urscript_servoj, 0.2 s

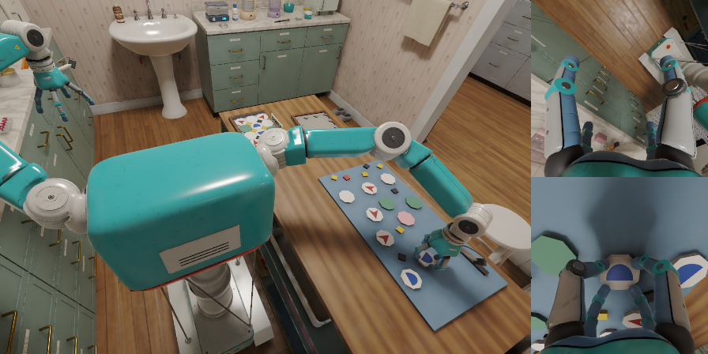R joints 99 131 113 60 59 69 -46, -341 -652 33, 0 1 -100, 46 89 1, 43, tips 0 -27 123, 30 0 123, 0 30 123, -29 0 123. L joints 119 66 -93 83 -61 97 -49, 498 282 274, 0 0 -100, 0 -100 0, 126, tips 0 73 123, 73 0 123, 0 -73 123, -73 0 123. Torso joints 340. Base. Camera -433 13 768, 60 -32 -74, -41 -91 6
servoj([1.7288, 2.2845, 1.9725, 1.0485, 1.0265, 1.2090, -0.7964]) # right
rq_move(167) # right
set_thumb([0.000, -0.027, 0.123]) # right
set_index([0.030, 0.000, 0.123]) # right
set_middle([0.000, 0.030, 0.123]) # right
set_ring([-0.029, 0.000, 0.123]) # right
servoj([2.0769, 1.1521, -1.6146, 1.4509, -1.0728, 1.6976, -0.8631]) # left
rq_move(0) # left
set_thumb([0.000, 0.073, 0.123]) # left
set_index([0.073, 0.000, 0.123]) # left
set_middle([0.000, -0.073, 0.123]) # left
set_ring([-0.073, 0.000, 0.123]) # left
set_torso([0.340])
set_base([0.000, 0.000, 0.0000])

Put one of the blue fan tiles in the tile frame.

servoj([1.6753, 2.2097, 1.9678, 1.1282, 1.0651, 1.2458, -0.8074]) # right
rq_move(197) # right
set_thumb([0.000, -0.011, 0.116]) # right
set_index([0.003, 0.000, 0.112]) # right
set_middle([0.000, 0.003, 0.112]) # right
set_ring([-0.003, 0.000, 0.111]) # right
servoj([2.0766, 1.1507, -1.6149, 1.4492, -1.0728, 1.6977, -0.8636]) # left
set_base([0.000, 0.000, 0.0001])
